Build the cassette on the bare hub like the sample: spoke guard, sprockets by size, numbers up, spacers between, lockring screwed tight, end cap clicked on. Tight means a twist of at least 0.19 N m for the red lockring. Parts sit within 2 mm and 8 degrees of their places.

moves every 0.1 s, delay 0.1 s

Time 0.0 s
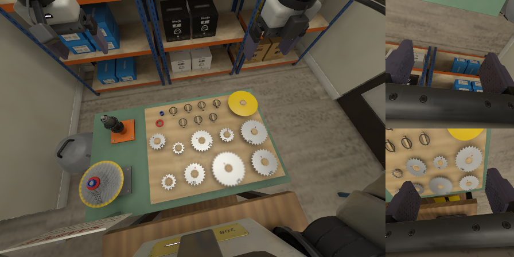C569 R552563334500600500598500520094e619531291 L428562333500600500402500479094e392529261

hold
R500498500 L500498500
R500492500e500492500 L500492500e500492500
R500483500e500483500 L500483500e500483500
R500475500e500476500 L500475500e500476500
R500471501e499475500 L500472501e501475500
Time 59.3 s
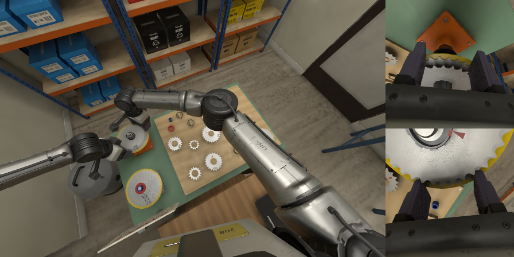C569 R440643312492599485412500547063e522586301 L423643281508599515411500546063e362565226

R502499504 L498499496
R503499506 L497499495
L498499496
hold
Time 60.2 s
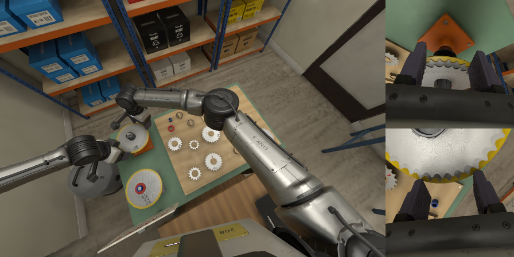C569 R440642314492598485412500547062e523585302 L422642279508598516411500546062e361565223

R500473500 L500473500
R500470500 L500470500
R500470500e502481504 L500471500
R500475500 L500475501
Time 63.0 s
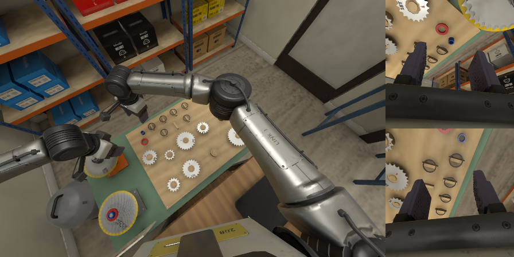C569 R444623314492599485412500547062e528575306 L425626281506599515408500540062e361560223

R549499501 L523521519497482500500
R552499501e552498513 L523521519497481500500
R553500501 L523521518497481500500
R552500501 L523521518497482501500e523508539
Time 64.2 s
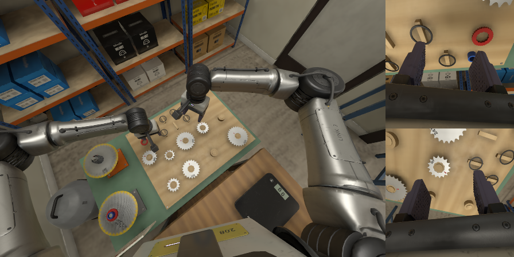C569 R504623316492599485412499547062e589575312 L452652304498600504407500464065e387575265

R513500500 L520518516498484499500
R504500500 L516516513499487499500
L509509507499492499500
hold
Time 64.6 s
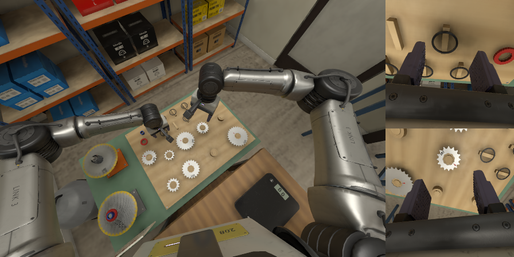C569 R511622316492598485412500547062e596575310 L461659310499600500417500444065e396582271

hold
L500500500
L500501500e501497501
L500507500
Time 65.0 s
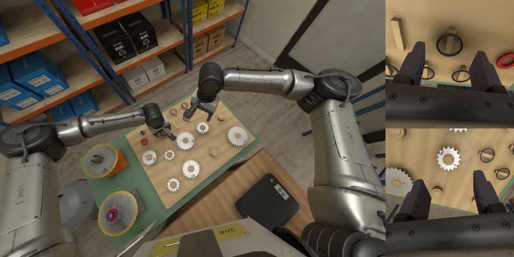C569 R511622316492598485412500547062e596574310 L462660311500600500419500441065e397582272

L500514500
L500518499
L500516499
R500500500 L500509500501500500500
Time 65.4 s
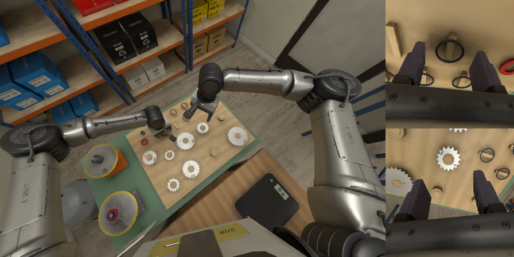C569 R511623316492598485412500547062e596575310 L462665311500600500419500441065e398585272

hold
L500500500
L500500500500500500468
hold
hold
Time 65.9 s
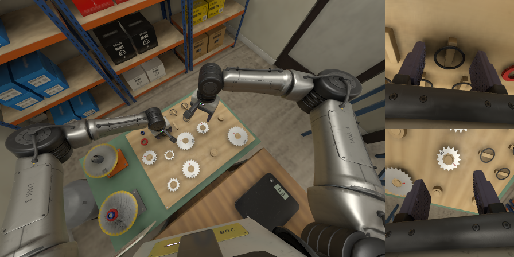C569 R511623316492599485412500547062e596575310 L462668311500600500419500441065e399586272

hold
hold
hold
hold
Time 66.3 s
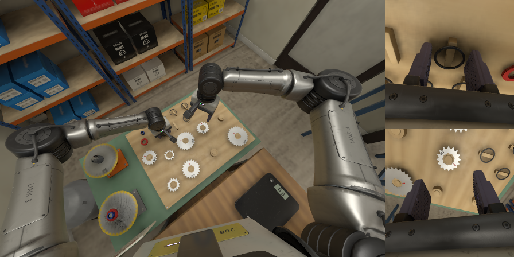C569 R511623316492598485412500547062e596575310 L462668311500600500419500441044e399586272

hold
L500499500
L500493500
L500486500
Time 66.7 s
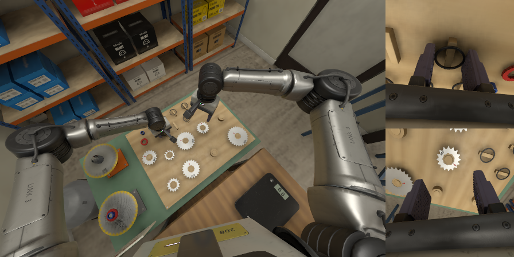C569 R511623316492598485412500547062e596575310 L462667311500600500419500441041e399586272

L499482500
L499483500
L500489500
hold
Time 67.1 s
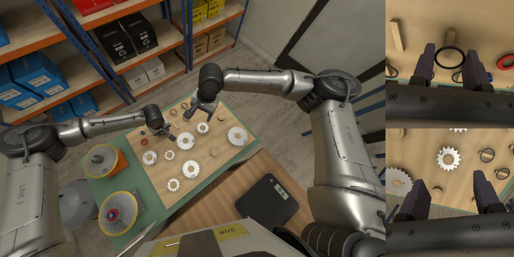C569 R511623316492598485412500547062e596575310 L462661311500600501419500441041e397583272

hold
L495493496e493492497
L488484492e486486493
L479473488e477480486
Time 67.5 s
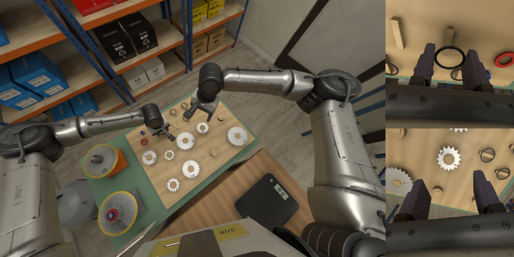C569 R511622316492599485412500547062e596575310 L460658310500600501419500441041e396581271

L473467484e473478481
L470462481
L469461479
L468461479
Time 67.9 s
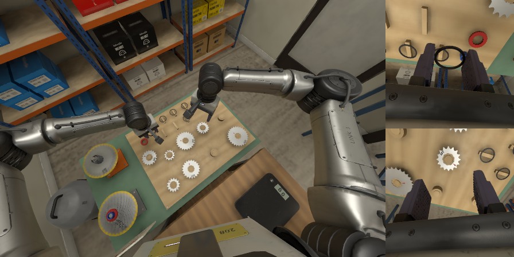C569 R511622316492598485412500547062e596575310 L450644303500600501419501441041e386572264

L466465478
L462471475
Re500500500 L458477473e470486454
L456485472e472491450
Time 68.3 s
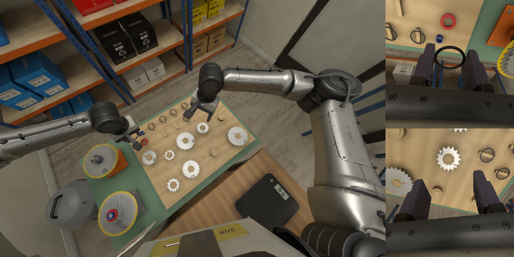C569 R511622316492598485412500547062e596575310 L435631293500600501419501441041e373565249

L455491471e475495448
L454497470
L454499471
L455502470
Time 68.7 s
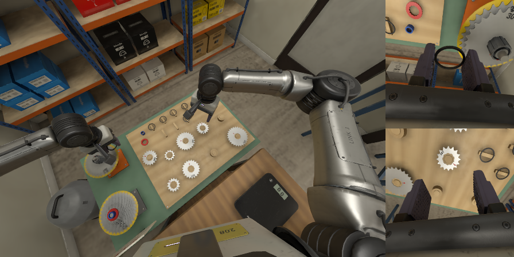C569 R511624316492599485412500547062e596575309 L417629281500600501419501441041e362563227

L458502472
L468507479
L479513487
L491516495
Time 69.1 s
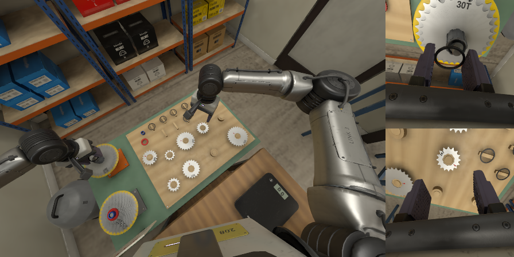C569 R511624316492598485412500547062e596575310 L402630271500600500419500441041e358565205

L497515499
L500510500
hold
hold
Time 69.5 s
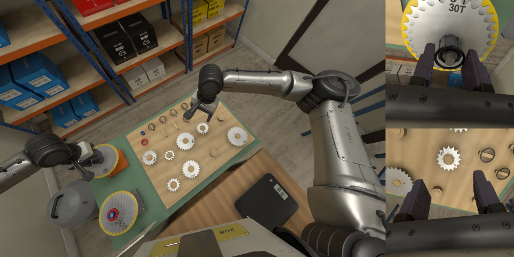C569 R511624316492599485412500547062e596575310 L400636270500600500419500441041e358567204

hold
L500502501
L500503500
L500504500
L500504500
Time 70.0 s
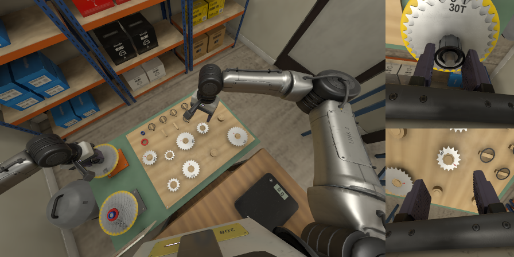C569 R511624316492599485412500547062e596575310 L400636270500600500419500441041e358567204

L500504500
L500503500
L500502500
hold
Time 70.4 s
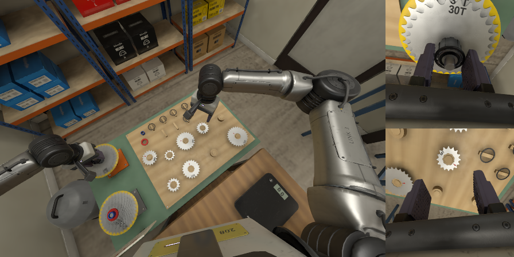C569 R511624316492599485412500547062e596575310 L400638270500600500419500441041e358567204

hold
L500505500
L500510500
L500513500
L500512500500500500511
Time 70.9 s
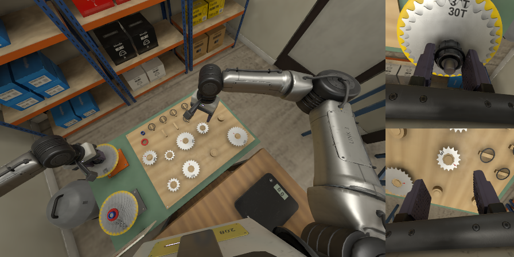C569 R511624316492598485412500547062e596575310 L400640270500600500419500441041e358568205

L500508500
hold
hold
L500500500
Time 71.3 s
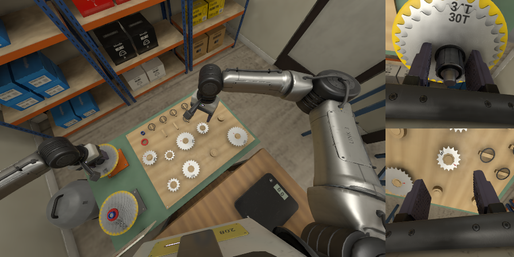C569 R511624316492599485412500547062e596575310 L400643270500600500419500441052e358569206

hold
hold
R509505499500503500500 L500490500
R520510498500506500497 L500479500
R533517497500511500500 L501469500500501500500
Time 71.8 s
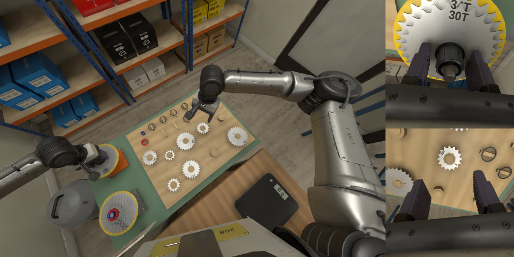C569 R514625316491599485413500549062e597576309 L400641270500600500419500441052e358569205

R541522497500514500500 L505467501500502500500
R547525496500515500500 L520474504500507501500
R549526496500516500500 L536486507501513501503
R550526496500516500500 L547496510501518501500e506496543
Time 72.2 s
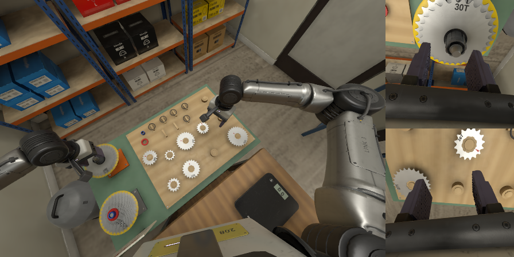C569 R530634315488598487424499565059e612579302 L405629271499600501415500447052e358566205

R550526496499516500497 L549502511501519500500e510496548
R549526496499516500500 L549506511501519500500
R549526497500517499500 L549509510502518500500
R550526496500517499500 L550511509502518500500
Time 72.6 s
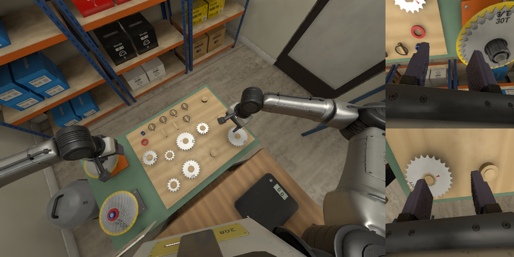C569 R551645313486598489441500581056e629582289 L425630276499600503404500471055e361565224

R550525496500516500500 L549511510502518500500
R548525496500516500500 L549512510501518500500e527506551
R545524497501515500497 L549512510502519500500e530506549
R537519497500512500500 L549512510502519500500e534508547
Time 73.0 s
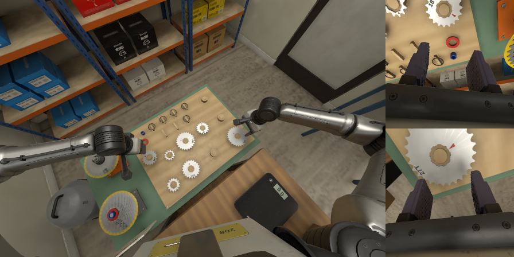C569 R571655312484598493461500592056e641581275 L445635280500600505400500496055e370568245

R527514498500509500500 L549512510502518500500e537511544
R514507499 L549512511502518499500e540510541
L549512510501518499500
L548512510501518499500
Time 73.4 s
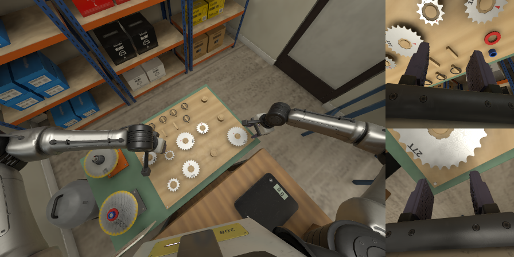C569 R580660311483598495471500596053e646580268 L465640284502600508403500523055e385572263

L549512510502519499500
L549512510502519499500
L550512509502518499500e544508525
L549512510502518499500e545507522
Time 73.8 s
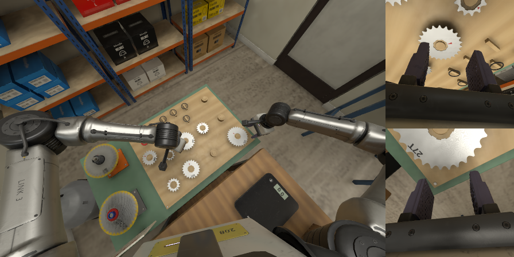C569 R580660311483598495471500596053e646580268 L485645289505599509412500548055e403577276

L549512510501518499500e545507519
L549512509501518499500
L549511509501518498500
L549512509502519498500
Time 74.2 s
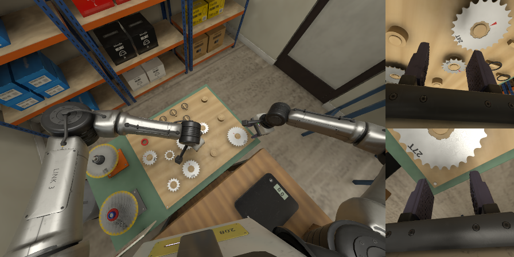C569 R580660311483598495471500596053e646580268 L506650293508599509427500569055e422580285

L549512510502519498500
L550512510501518498500e547507506
L550511510501518498500
L548512509501518499500
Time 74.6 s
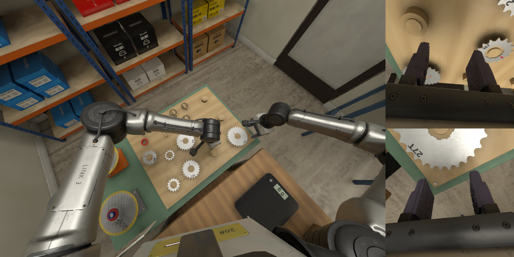C569 R580660311483598495471500596053e646580268 L526655297513599507448500585055e440584288

L546511508501517499500
L539509507501514498500
L528506506501511498500
L514504504
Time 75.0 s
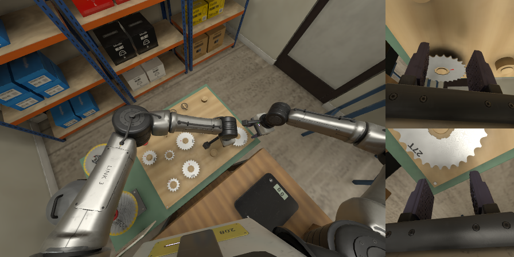C569 R580660311483598495471500596053e646580268 L544659300516599505468500595055e458588288

L504502502500502500500
hold
hold
hold
hold
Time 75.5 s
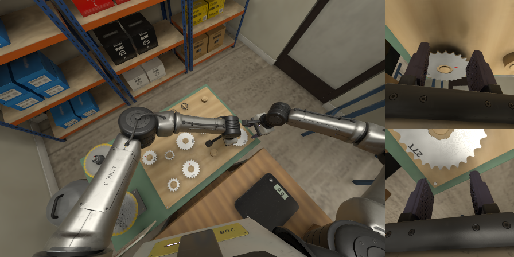C569 R580660311483598495471500596053e646580268 L546660301516599505471500596055e461589287

R500507500e498498504 L500506500
R499513501e496502506 L501512501
R499517501 L501517501
R500517500 L501516501
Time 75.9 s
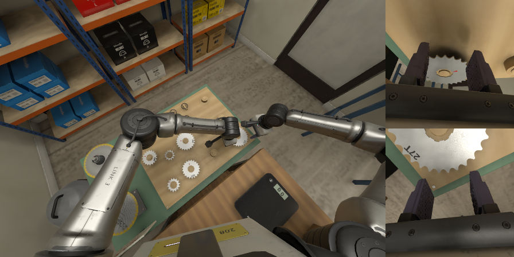C569 R580663312483598495471500596053e645580269 L546663301516599505471500596055e462591287

R499513499 L501513500
R497508499 L503508501
R495503499 L504504501
R495501499 L505501501
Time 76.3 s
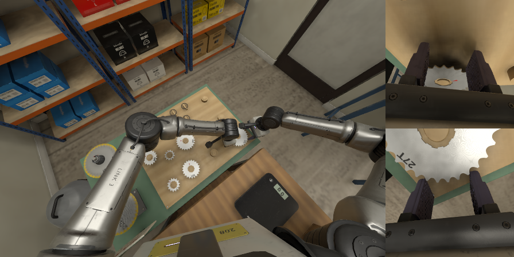C569 R579668311483598495471500596053e644583270 L547668302516599505471500596055e464594286

R496500499
R496498499 L504498500
R496492499 L504492500
R496486499 L504485500e500489503
